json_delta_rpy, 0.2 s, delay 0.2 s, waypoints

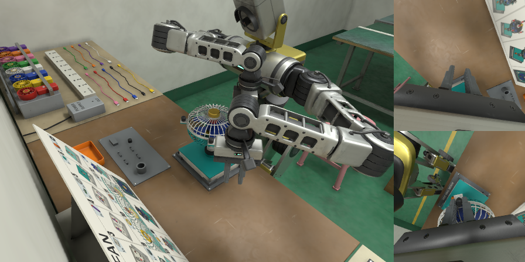R 205 110 201, 0 0 -100, 70 72 0, 15. L 395 263 181, 0 0 -100, 71 -70 0, 24. Base. Camera 780 585 718, -49 -61 -62, -79 61 2

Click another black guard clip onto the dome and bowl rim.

{"right": {"position": {"x": 0.0, "y": -0.1, "z": -7.0}, "grip": 0.00}, "left": {"position": {"x": 0.0, "y": -0.4, "z": 0.1}, "rotation": {"roll": -0.3, "pitch": -0.3, "yaw": 0.0}}, "base": {"forward": -0.1, "left": 0.0, "turn_left": 0.0}}
